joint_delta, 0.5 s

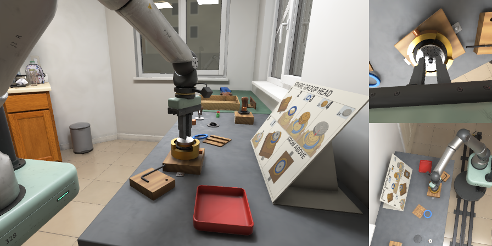R joints -9 34 44 100 -28 57 94, 426 344 107, 0 0 -100, -50 -87 0, 18. Torso joints 449. Base. Camera 541 -276 326, -18 94 -28, 98 19 0

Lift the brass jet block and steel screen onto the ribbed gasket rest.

R500501498503498496501482
